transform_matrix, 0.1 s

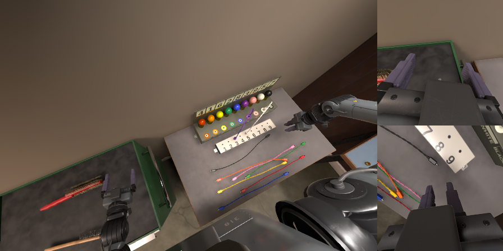R 218 -689 147, 7 10 -99, 85 -53 1, 26. L 351 246 265, 91 -12 -40, -21 -96 -18, 94. Base. Head -25 68. Camera 211 -24 904, 33 -16 -93, -42 -91 0
right matrix: 0.530 0.845 0.071 0.218 0.839 -0.535 0.101 -0.689 0.124 0.006 -0.992 0.147; gripper: 0.026
left matrix: 0.366 -0.209 0.907 0.351 -0.246 -0.962 -0.122 0.246 0.897 -0.179 -0.403 0.265; gripper: 0.094
base: 0.000 0.000 0.000
head: -0.435 1.194

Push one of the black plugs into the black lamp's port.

right matrix: 0.443 0.897 0.010 0.213 0.897 -0.443 0.006 -0.678 0.010 0.006 -1.000 0.139
left matrix: 0.366 -0.209 0.907 0.351 -0.246 -0.962 -0.122 0.247 0.897 -0.179 -0.403 0.265
head: -0.433 1.194
